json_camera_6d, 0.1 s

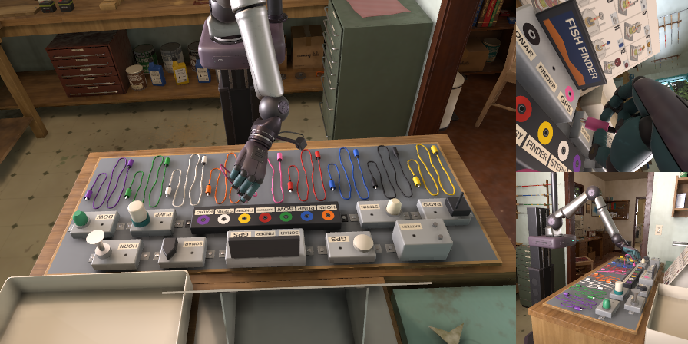R -46 62 943, -50 77 40, 4 48 -88, 3, tips 18 34 106, 18 58 108, 6 45 63, -10 43 56, -22 42 51. Base. Camera 1708, -6 -73 -68
{"arm": {"position": [-0.046, 0.062, 0.943], "rotation": [0.864, 0.424, 0.273, 0.040, 0.482, -0.875], "gripper": 0.003, "thumb": [0.018, 0.034, 0.106], "index": [0.018, 0.058, 0.108], "middle": [0.006, 0.045, 0.063], "ring": [-0.010, 0.043, 0.056], "little": [-0.022, 0.042, 0.051]}, "base": [0.000, 0.000, 0.000]}

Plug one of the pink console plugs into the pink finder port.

{"arm": {"position": [-0.048, 0.088, 0.913], "rotation": [0.742, 0.316, 0.591, 0.417, 0.472, -0.777], "gripper": 0.000, "thumb": [0.019, 0.046, 0.100], "index": [0.021, 0.045, 0.100], "middle": [0.006, 0.044, 0.063], "ring": [-0.010, 0.043, 0.056], "little": [-0.021, 0.041, 0.051]}, "base": [0.000, 0.000, 0.000]}
